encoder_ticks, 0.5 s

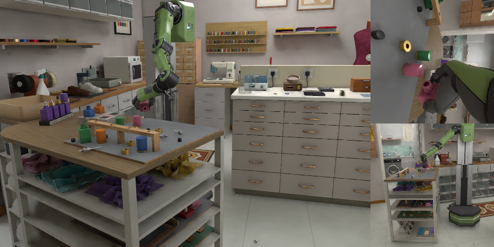R joints 29 43 26 -111 70, 237 -572 985, -58 51 -64, -64 -77 -3, 39, tips 15 19 125, 24 73 125, 6 74 126, -10 43 56. Torso joints 913. Base. Camera 1251 -1720 1260, -54 81 -24, 83 55 -2
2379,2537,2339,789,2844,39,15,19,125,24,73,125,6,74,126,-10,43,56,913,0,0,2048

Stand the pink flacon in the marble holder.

2280,2550,2423,811,2615,24,16,37,121,23,65,123,5,66,124,-10,42,56,913,0,0,2048
